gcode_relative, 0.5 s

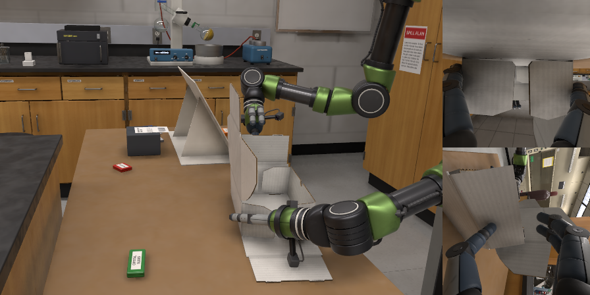R 463 -155 159, 11 98 -17, 8 16 98, 67, tips 0 -43 145, 12 42 147, -12 42 147. L 458 91 35, -1 -92 -40, 100 -4 6, 126, tips 0 98 131, 12 -88 140, -12 -93 136. Base. Camera 692 947 464, -12 -95 -29, -99 11 3

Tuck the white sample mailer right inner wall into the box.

T1 G91 G1 X-8.2 Y15.1 Z-36.4 A-3.7 B-4.3 C2.7 S57.3
T1 M100 (thumb) 0.0 -0.6 0.1
T1 M100 (index) 0.0 -2.5 0.2
T1 M100 (middle) 0.0 -3.8 0.2
